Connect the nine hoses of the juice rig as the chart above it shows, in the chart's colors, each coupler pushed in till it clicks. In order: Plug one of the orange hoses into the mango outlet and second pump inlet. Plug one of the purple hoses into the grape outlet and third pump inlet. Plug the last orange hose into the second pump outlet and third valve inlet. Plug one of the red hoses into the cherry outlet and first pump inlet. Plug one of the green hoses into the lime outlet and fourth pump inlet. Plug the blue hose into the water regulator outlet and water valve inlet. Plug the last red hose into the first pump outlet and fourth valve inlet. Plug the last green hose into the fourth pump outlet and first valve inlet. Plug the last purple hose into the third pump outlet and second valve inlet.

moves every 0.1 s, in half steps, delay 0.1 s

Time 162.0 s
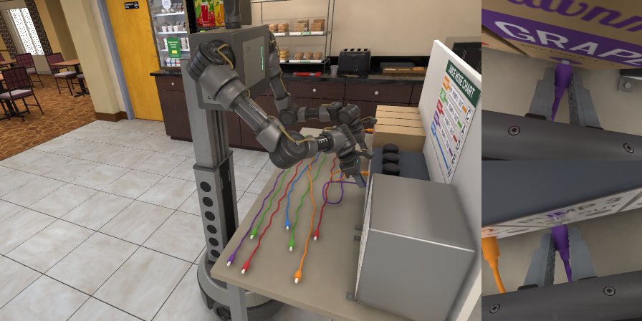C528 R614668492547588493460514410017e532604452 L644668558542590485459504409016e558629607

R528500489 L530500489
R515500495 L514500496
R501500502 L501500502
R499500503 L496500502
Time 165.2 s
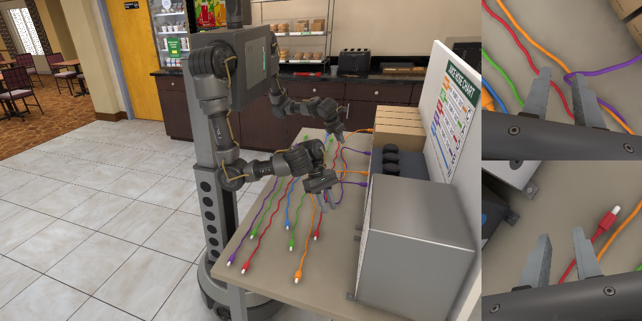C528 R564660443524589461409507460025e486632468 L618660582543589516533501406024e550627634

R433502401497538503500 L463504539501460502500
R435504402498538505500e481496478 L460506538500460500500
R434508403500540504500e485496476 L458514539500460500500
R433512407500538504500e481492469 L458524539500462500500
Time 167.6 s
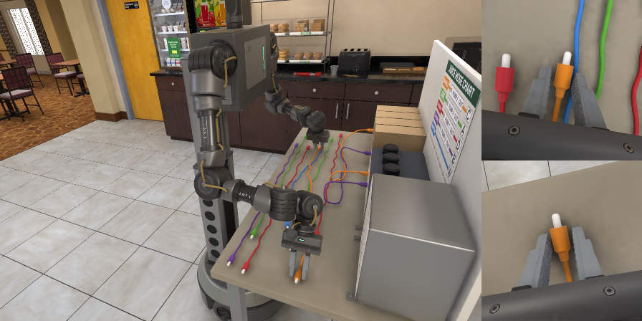C528 R530679395483589457408501539025e470623443 L598678602523589539587500450024e543624646

R502500499500500500475 L501502502500500500476
hold
hold
hold
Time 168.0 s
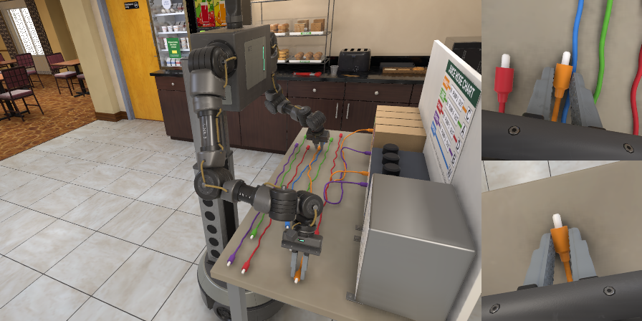C528 R530679394483589457408501539017e470623442 L598678602523589539586500450017e543623646

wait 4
R501486502500496500500 L500490500500504500500
R503472503500490500500 L502476495499508498500
R510452502498482495500 L510454478498516495500
R519438502495476489500 L518438457495522489500e522496499
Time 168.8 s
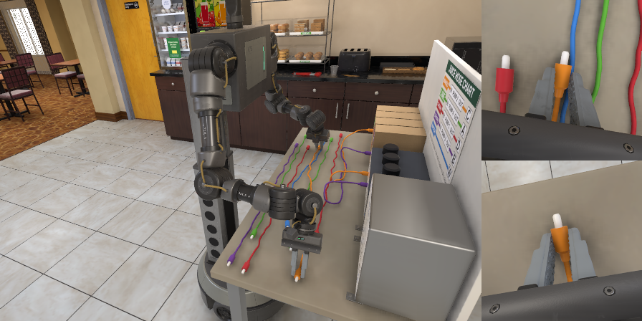C528 R530677395484589457407501536017e470624444 L598676602524589538585499448017e543623647

R526428504491472484500 L526428437492528482500e537492494
R531428506490470483500 L529428425490528478500
R531428506488470483500 L530428420492528477500
R533428509488470483500e505512524 L526430418492530477500
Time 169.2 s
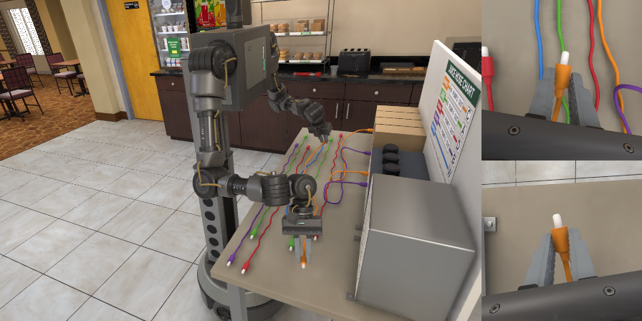C528 R535663395501587451402511518017e468626448 L602663591540587529574488434017e550622646

R533430509487470486500 L524432418493532479500
R533434509486468489500 L523436417495532480500
R533440509485466491500 L522440413498532481500
R533446509486466493500 L518446410499534483500
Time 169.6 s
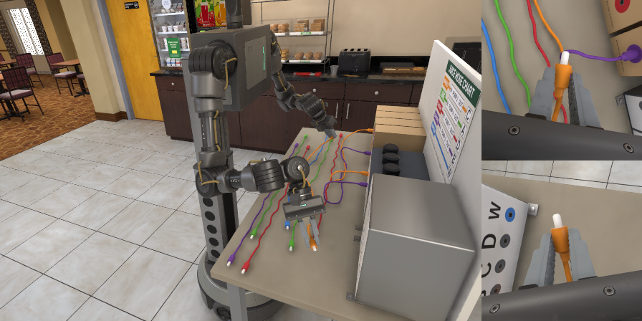C528 R541649397520582446402521495017e469628453 L608649574557581514555475421017e562620641

R534456511487466495500 L517454407500536487500
R533466514487466500500 L515466407504536489500
R533478515487464506500 L511478409506536493500
R531490514489464509500 L508490411508534498500
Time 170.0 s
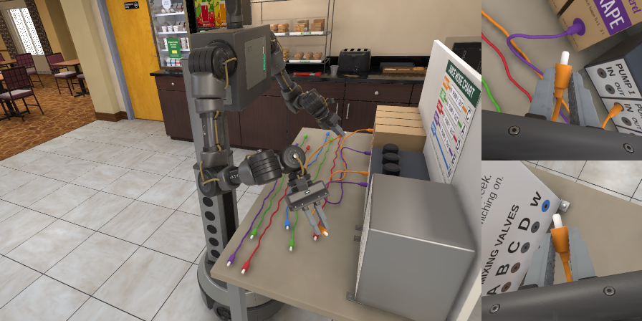C528 R548640400536575445407523470017e471629455 L611640556567574500532471410017e571619630

R531504514493466514500 L506502412510534502500
R528514513494466516500 L504512417511534506500
R528526514496468520500e532504516 L500522423513534509500
R524532513497468521500e526502513 L497530427512532512500
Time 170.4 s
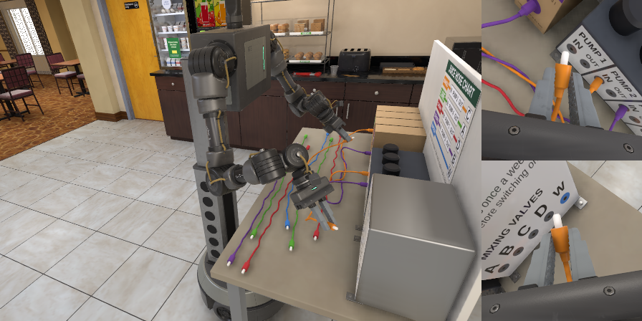C528 R554640402542576450416513448017e478629457 L612640539565575490510478403017e573621617

R523542516500470524500e536502521 L492538429511532515500
R520542515500472524500e532498512 L492542433512530517500
R520548515503472525500e533498509 L488548435514530520500
R520552515505470524500e530496504 L489548437512528521500
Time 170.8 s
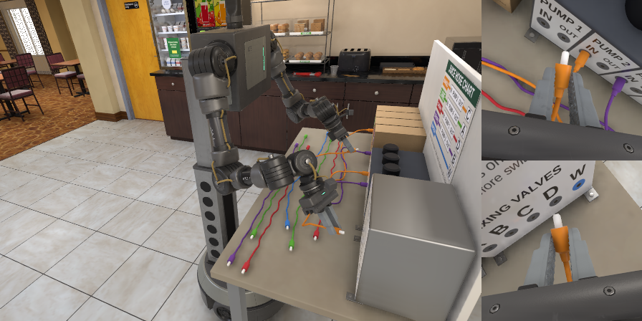C528 R559648405540582458428499431017e483630459 L612647525555582483490486401017e567625605

R517554514505472526500e529494496 L487550442510526522500
R515556513506472523500e525490482 L486552445510526522500
R518554510505472520500e506486460 L490554454510528517500
R520554504504474514500 L499552463506526513500
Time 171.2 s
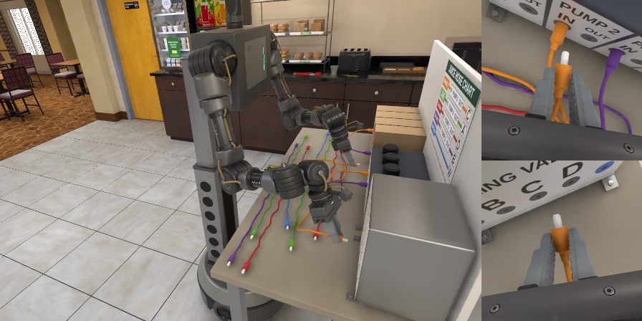C528 R562658408532589468444491418017e488628458 L609657512538591481473492404017e559627589

R516544501502480508500 L505542478503520507500
R511530499501486502500 L507528490502514504500
R506514499500492500500 L504514498500508500500
hold
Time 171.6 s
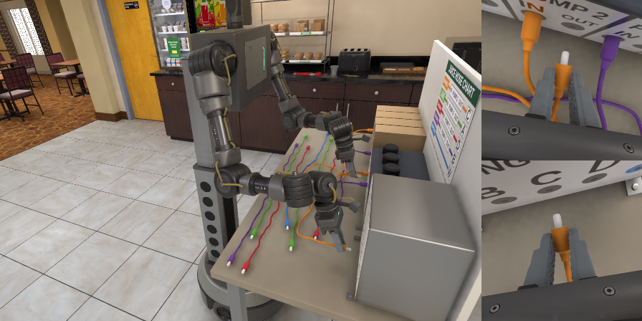C528 R566668408530592474457488410017e485625449 L610666507529593480459493409017e560626584

L501500502
hold
hold
hold
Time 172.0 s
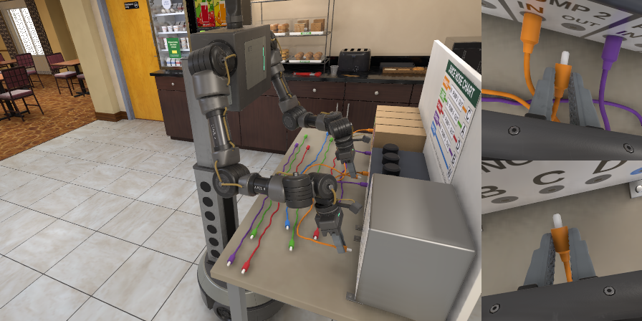C528 R566668408530592474458488410017e485625448 L610666507529593479458493409017e560625585

hold
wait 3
R509500496501500502500 L510500493501500502500
R520498491502500505500 L521500488
R527498488 L528500485501500502500
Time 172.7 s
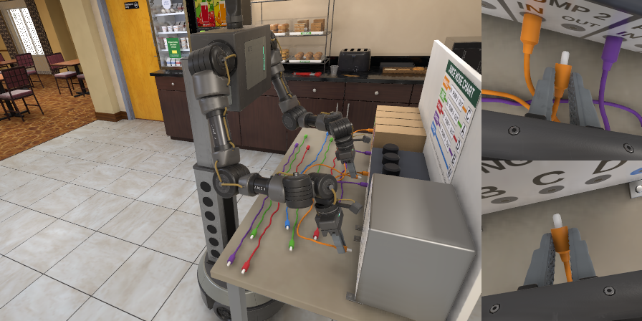C528 R566668408530592474458488410017e485625447 L610666507529593479458493409017e561625584

R529500487 L529502487
R528500485 L533500485
R532498483 L535498484
R536498483 L541498484
